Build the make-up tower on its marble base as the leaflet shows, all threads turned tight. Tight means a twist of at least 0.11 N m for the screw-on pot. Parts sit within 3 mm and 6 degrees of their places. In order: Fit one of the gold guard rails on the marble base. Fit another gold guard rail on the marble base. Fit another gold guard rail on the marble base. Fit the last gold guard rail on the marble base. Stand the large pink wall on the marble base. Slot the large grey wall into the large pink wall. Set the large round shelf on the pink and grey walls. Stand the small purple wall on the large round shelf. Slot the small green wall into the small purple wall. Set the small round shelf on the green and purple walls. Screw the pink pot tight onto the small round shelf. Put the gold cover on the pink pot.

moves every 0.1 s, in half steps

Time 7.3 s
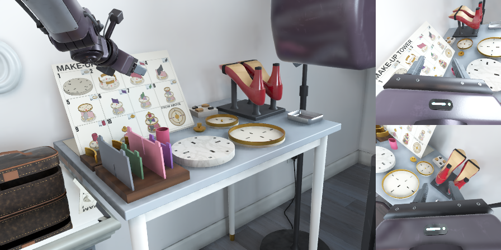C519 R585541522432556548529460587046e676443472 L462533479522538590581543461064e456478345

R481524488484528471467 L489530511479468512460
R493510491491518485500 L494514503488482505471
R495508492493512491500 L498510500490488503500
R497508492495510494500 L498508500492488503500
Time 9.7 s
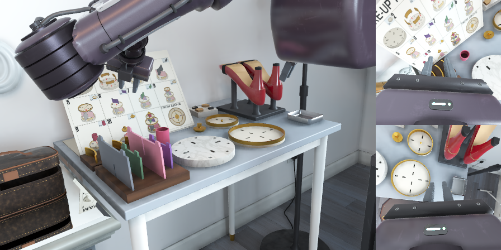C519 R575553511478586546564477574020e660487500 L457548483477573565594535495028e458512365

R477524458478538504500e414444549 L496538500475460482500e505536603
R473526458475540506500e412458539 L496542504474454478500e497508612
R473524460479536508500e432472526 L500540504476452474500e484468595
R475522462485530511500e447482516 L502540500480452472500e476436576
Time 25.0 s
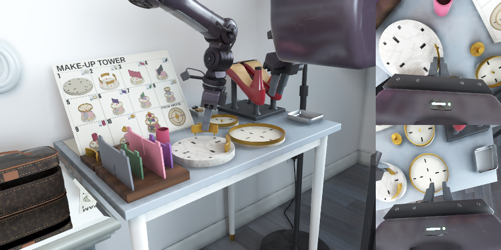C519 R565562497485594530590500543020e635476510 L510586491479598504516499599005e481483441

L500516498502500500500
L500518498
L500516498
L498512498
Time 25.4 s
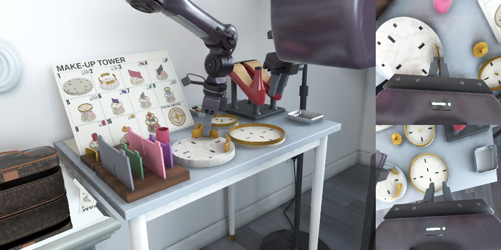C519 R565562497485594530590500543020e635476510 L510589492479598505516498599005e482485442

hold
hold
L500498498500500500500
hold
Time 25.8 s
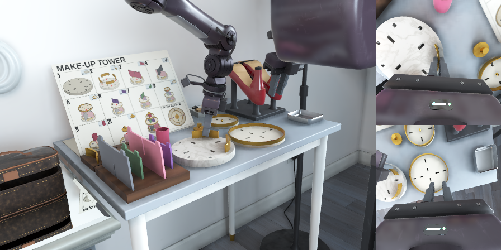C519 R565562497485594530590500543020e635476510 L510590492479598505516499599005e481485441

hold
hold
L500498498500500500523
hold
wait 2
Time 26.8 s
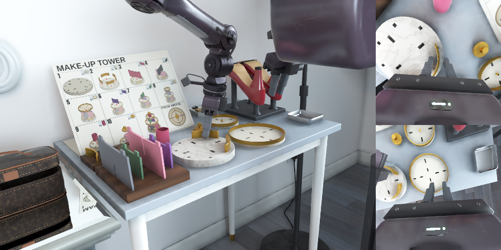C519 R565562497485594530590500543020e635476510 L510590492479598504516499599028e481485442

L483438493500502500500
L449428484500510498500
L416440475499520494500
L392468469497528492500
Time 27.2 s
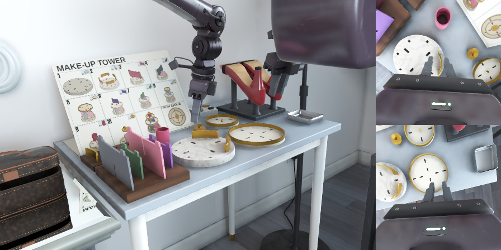C519 R565562497485594530590500543020e635476510 L500575489481598506524499597028e471476433

L383492464497536490500e434478422
L383502464495540490500
L385502464493544489500
L384502466493544489500
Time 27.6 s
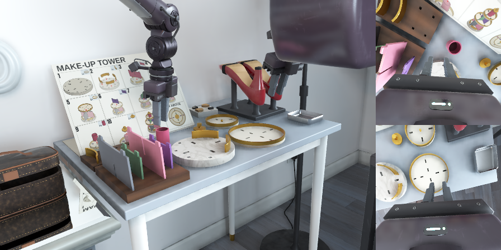C519 R565562497485594531590500543020e635475510 L477575482490599506547499588028e458472416

L384500466493542491500
L385500464493540493500
L394504469495534494500
L412508473494526496500e497512494
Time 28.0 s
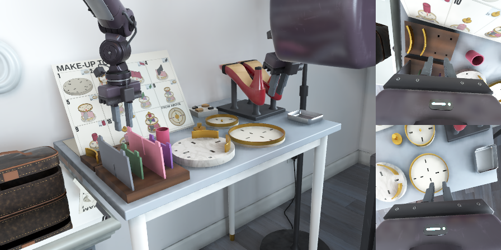C519 R565562497485594531590500543020e635475510 L449576475499600502573499568028e454471407

L436512479496516498500
L465518487498508500500
L486518495
L498510498
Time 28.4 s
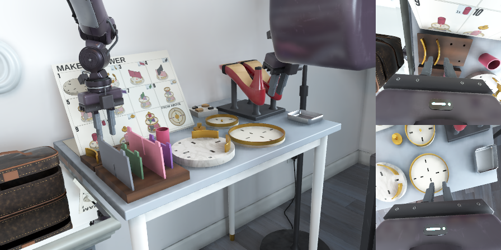C519 R565562497485594531590500543020e635476510 L440580472500600500579500562028e454474407

hold
L502498498
hold
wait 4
L504498500
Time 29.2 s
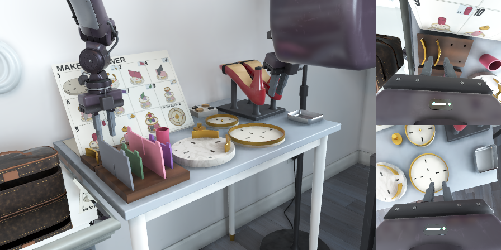C519 R565562497485594531590500543020e635476510 L439580472500600500578500562028e454474407

hold
L504498498
hold
hold
L502518500500504500500
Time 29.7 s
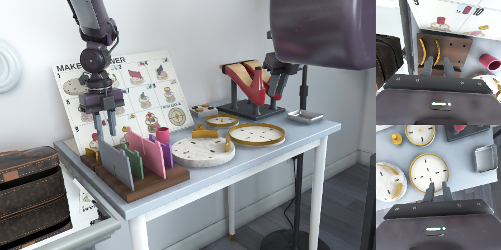C519 R565562497485594531590500543020e635476510 L440580472500600500578500562028e454474407

L502536502500508500500
L502542502e506536519
L504536502e505538512
L502528498
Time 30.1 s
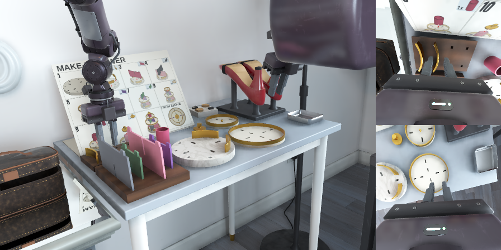C519 R565562497485594531590500543020e635476510 L440588473500600500581500559028e455480410

L502518498
L502510498
hold
hold
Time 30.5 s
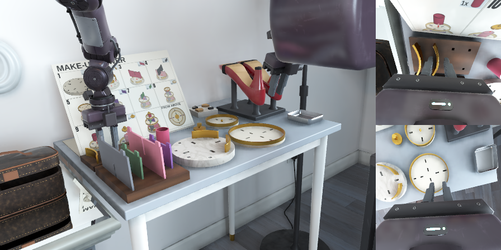C519 R565562497485594531590500543020e635476510 L440591472500600500581500559028e455482410

hold
L502496498500500500472
hold
hold
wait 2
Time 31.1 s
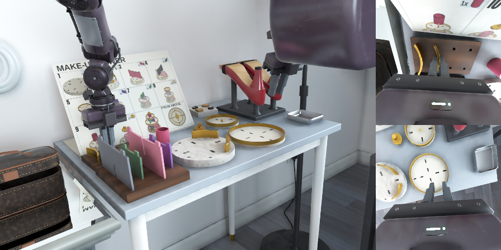C519 R565562497485594531590500543020e635476510 L440591472500600500581500559005e455482410

hold
L502486498
L504462498
L520444500500486500500
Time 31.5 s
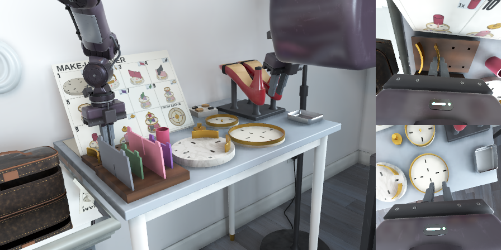C519 R565562497485594531590500543020e635476510 L440588473500600500581500559005e454480409

L548442500500462500500
L566454503500440500500
L566474503500424500500
L558490501500418500500
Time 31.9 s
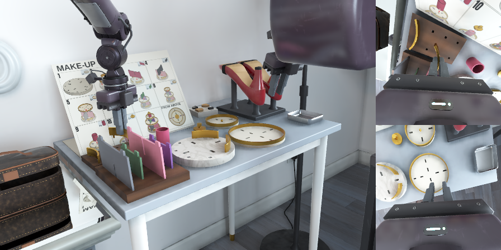C519 R565562497485594531590500543020e635476510 L452578473500600501550500587005e453478405

L552496502500416500500e503514506
L552498502500414498500e503512514
L550498502500414498500
L548500500498416500500
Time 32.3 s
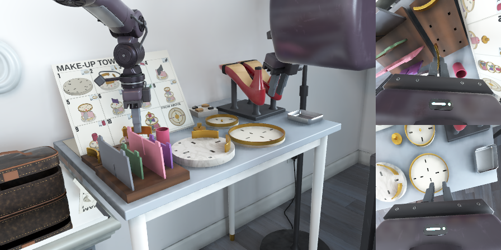C519 R565562497485594530590500543020e635476510 L463578474500600500488500599005e453481406

L548500502498416500500
L550502502500416500500
L550502502500416500500e509514517
L552504500500416500500e510502523
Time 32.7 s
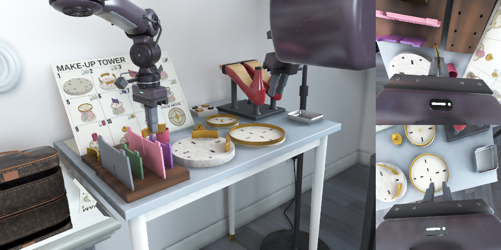C519 R565562497485594531590500543020e635476510 L474579475500600500431500572005e454485408

L556504501500418500500e510504521
L556508503500426500500e512512523
L552510502500438500500e514506527
L540516501500458500500e512502523
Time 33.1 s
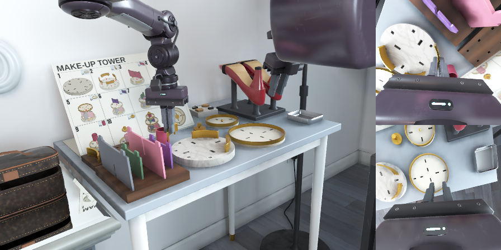C519 R565562497485594531590500543020e635476510 L485581475500600499403500526005e457486413

L520520500502480500500e507504513
L508518499
L502508498500498498500
hold
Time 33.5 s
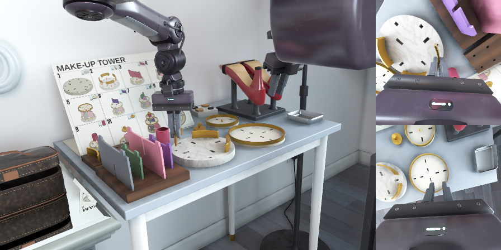C519 R565562497485594530590500543020e635476510 L488584476500600500401500516005e458487415

L500498498
hold
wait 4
L500506498500500502500
L500514498
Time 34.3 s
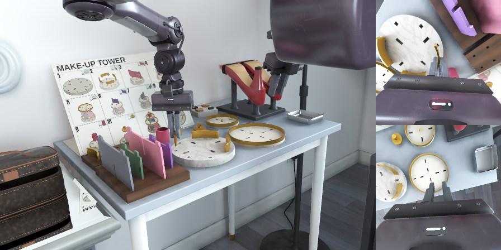C519 R565562497485594531590500543020e635476510 L488585476500600500401500516005e458487415

L502516498
L502516498
L500518498
L500516498
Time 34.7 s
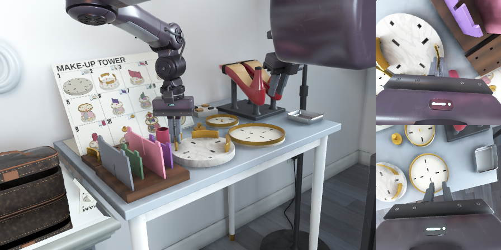C519 R565562497485594531590500543020e635476510 L488589476500600500401500516005e458489416

L500510498
hold
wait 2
L500502498500500500524
hold
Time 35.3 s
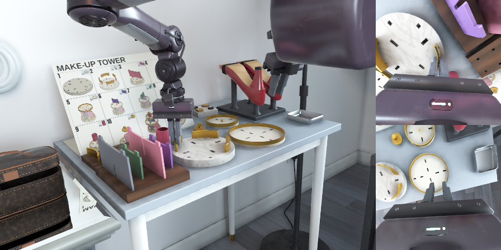C519 R565562497485594531590500543020e635476510 L488590476500600500401500516005e459490416

hold
hold
hold
hold
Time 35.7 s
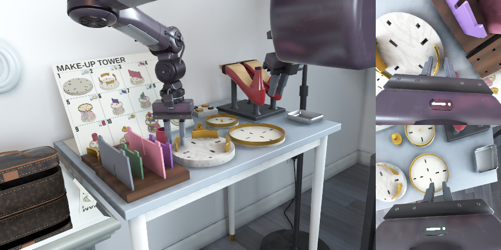C519 R565562497485594530590500543020e635476510 L488590476500600500401500516029e459490416

hold
hold
L500480496
L500452498
L480430496500494500500
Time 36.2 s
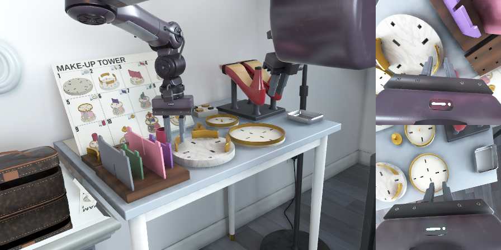C519 R565562497485594530590500543020e635476510 L488586476500600500401500516029e458488415

L445422489500482500500e480442470
L411436481500468500500e477438460
L389464479500456500500e483458458
L380486476500446500500e483482458
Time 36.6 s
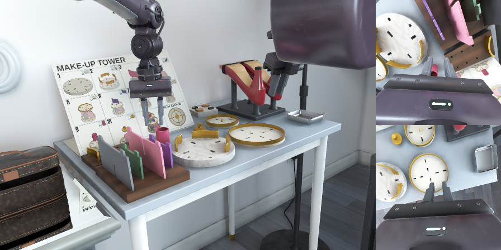C519 R565562497485594531590500543020e635476510 L474573473500600500400500499029e453477406

L377492478500442500500e485496463
L380494476500442500500e494502475
L384496476500446502500
L399506482500456502500
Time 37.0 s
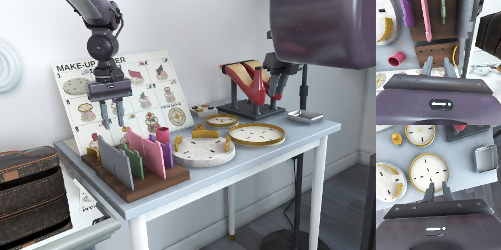C519 R565562497485594531590500543020e635476510 L444572468500600500412500452029e451477399

L425526484500470502500
L453534490500482502500
L478532494
L496520500
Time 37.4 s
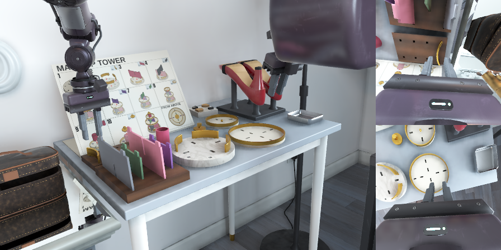C519 R564562497485594531590500543020e635476510 L431578466500600499421499439029e451481400

hold
hold
L504498498
hold
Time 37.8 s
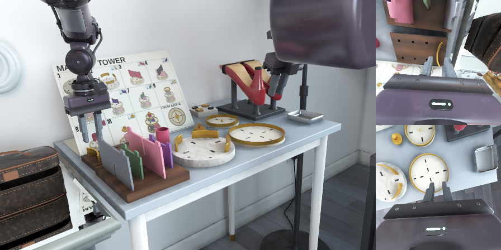C519 R565562497485594531590500543020e635476510 L432579466499600500421499439029e451481400

hold
hold
L504518500502500500500
L506538502502500498500
L504544500
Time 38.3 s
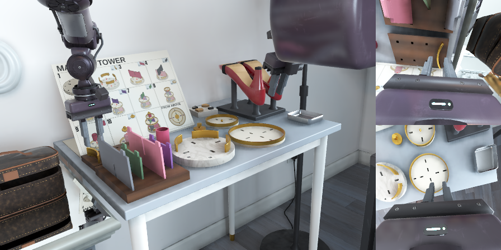C519 R565562497485594531590500543020e635476510 L432584466500600500421500439029e452483401

L502536502
L502528500
L504520498
L502510498
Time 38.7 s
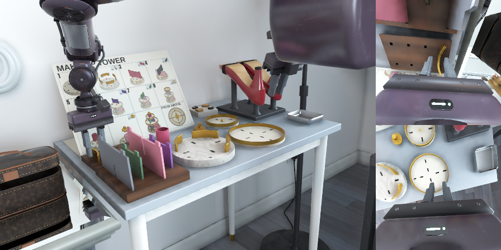C519 R565562497485594531590500543020e635476510 L432591467500600500421501439029e453487403

hold
hold
hold
L502498498500498500472
hold
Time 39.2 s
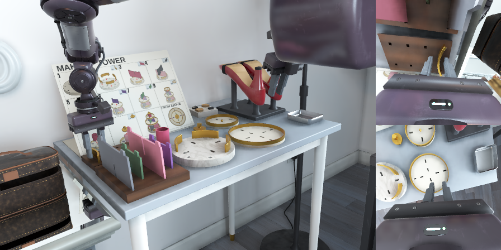C519 R565562497485594531590500543020e635476510 L432591467500600500421501439029e453487403

hold
hold
hold
hold
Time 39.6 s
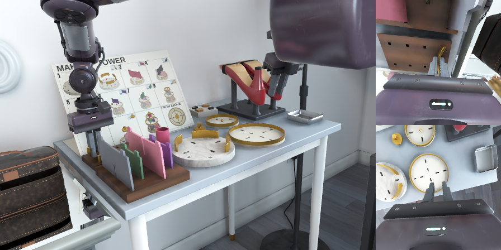C519 R565562497485594531590500543020e635476510 L432591466500600500421501438005e453487403

hold
hold
L502482498e500490506
L502458498e498474496
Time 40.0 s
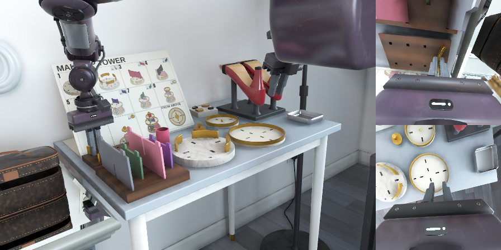C519 R565562497485594530590500543020e635476510 L432589467500600500421501439005e452486403

L512428495500504500500
L533404493500512500500
L555400489500532500500
L578412484498560500500e494450473
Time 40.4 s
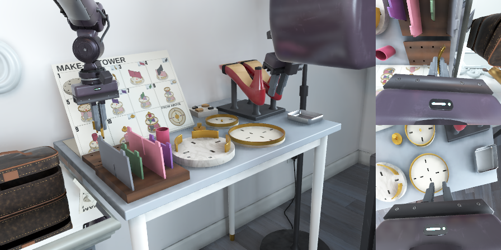C519 R565562497485594531590500543020e635476510 L440570465500600501411501454005e450477396

L592434484498578500500e499448484
L594456484498584500500e502460494
L590474483498586500500e502476498
L586482483500588500500e504484504
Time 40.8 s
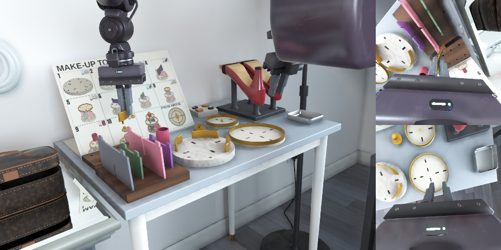C519 R565562497485594531590500543020e635476510 L458561462500600500400500508005e450469392

L586490483500586500500e503488508
L584492483500586500500e505490514
L584494485500586500500e506488521
L584500485500586500500e508490527
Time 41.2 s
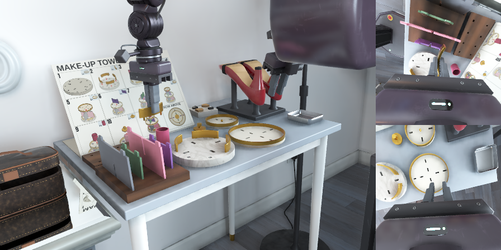C519 R565562497485594531590500543020e635476510 L478560458500600500432500574005e451466394

L588510483498586500500e509496537
L590520483498586500500e512502547
L586538483500582498500e514508549
L580562485500578498500e513532555
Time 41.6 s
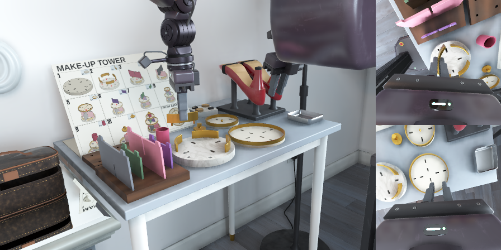C519 R565562497485594531590500543020e635476510 L497567455500600500490500600005e453466403

L561576489502562500500e514544553
L537578493502538500500e513542541
L514564495500516500500
L504544496500504500500
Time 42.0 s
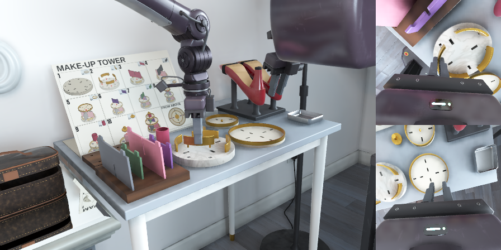C519 R565562497485594530590500543020e635475510 L504582454500600499516501599005e456475412

L500524496
hold
hold
hold
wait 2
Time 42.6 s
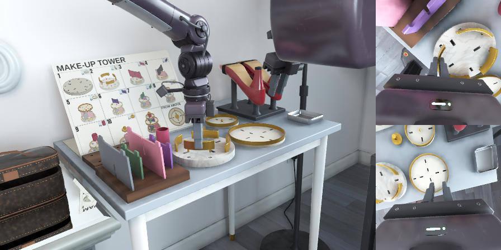C519 R565562497485594531590500543020e635475510 L504584454499600500515500599005e456477413

L500500500
hold
L500498498
hold
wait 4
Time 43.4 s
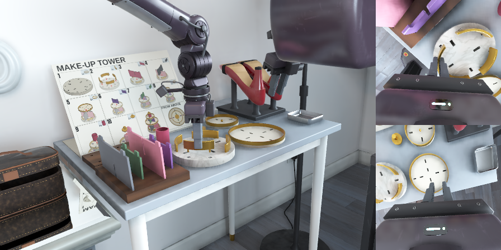C519 R565562497485594531590500543020e635475510 L504584454499600500515500599005e456476413

L500508496
L502516496500500498500
L502518496
L500516498
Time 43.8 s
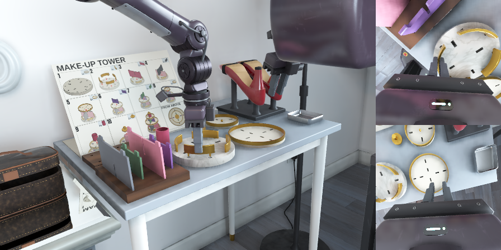C519 R565562497485594531590500543020e635475510 L504587453500600500515500599005e456478413

L500516498
L500516498
L500510498502500500500
hold
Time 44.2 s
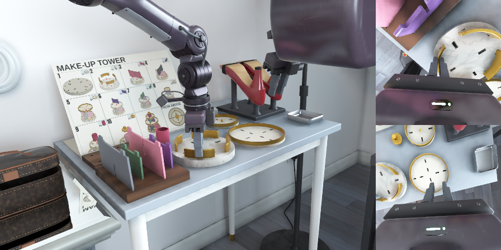C519 R565562497485594531590500543020e635475510 L504590453500600500516500599005e456480413

hold
L500500498
hold
hold
hold
L500498498
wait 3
L500498498500500500524
hold
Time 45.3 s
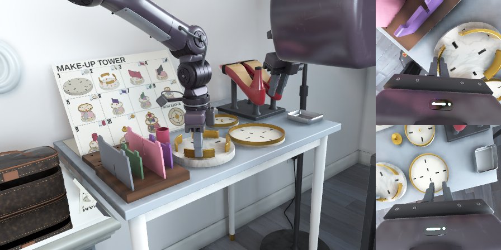C519 R565562497485594531590500543020e635475510 L504590453501600500515500599005e456480413

hold
hold
L502500498
hold
hold
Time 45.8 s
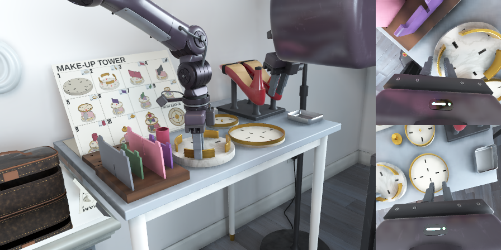C519 R565562497485594531590500543020e635475510 L504590453501600500515500599029e456480413

L500482498
L498458498
L482432495502510504500
L459416487501524510500
